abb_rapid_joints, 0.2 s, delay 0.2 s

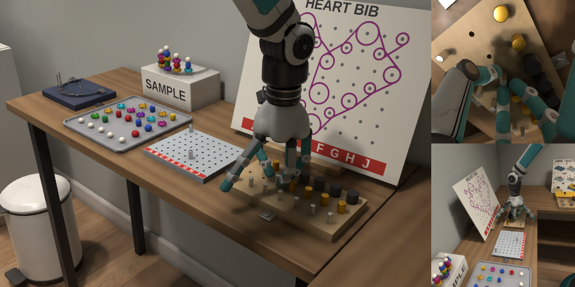R joints 14 57 84 0 39 72, 645 -145 841, 0 0 -100, 6 -100 0, 17, tips 0 -16 146, 113 -37 129, 9 14 147, -9 13 146, -113 -36 129. Torso joints 756. Base. Camera 53 -538 1280, 64 60 -47, 68 -73 -1
MoveAbsJ [14.0,56.7,84.5,0.0,38.7,72.4], vmax, fine, tool0;
g_MoveTo 16.7;
Set_thumb [0.0,-16.4,146.5];
Set_index [112.7,-36.7,129.3];
Set_middle [9.4,13.5,146.9];
Set_ring [-9.3,13.1,146.4];
Set_little [-112.8,-36.5,128.9];
Set_torso [755.6];
Set_base [0.0,0.0,0.0];

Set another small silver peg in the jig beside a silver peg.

MoveAbsJ [14.0,56.7,84.5,0.0,38.6,72.4], vmax, fine, tool0;
g_MoveTo 5.4;
Set_thumb [0.0,-11.4,146.4];
Set_index [112.8,-36.8,129.6];
Set_middle [5.5,7.7,146.5];
Set_ring [-6.3,9.1,146.4];
Set_little [-113.0,-36.4,128.8];
Set_base [-0.1,-0.1,0.0];
